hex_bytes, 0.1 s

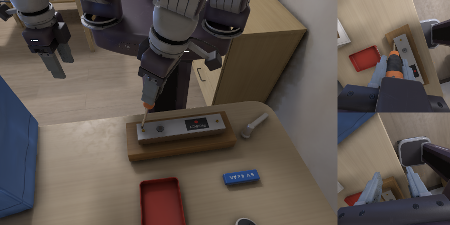R -268 374 442, 2 100 1, 6 -1 100, 52. L -27 348 327, -24 97 1, 41 9 91, 30. Base. Camera 621, 2 79 62, 100 -2 0

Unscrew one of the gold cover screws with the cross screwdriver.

80080080080080B7F572283D80E81A7AC7ADA4DC77800800800
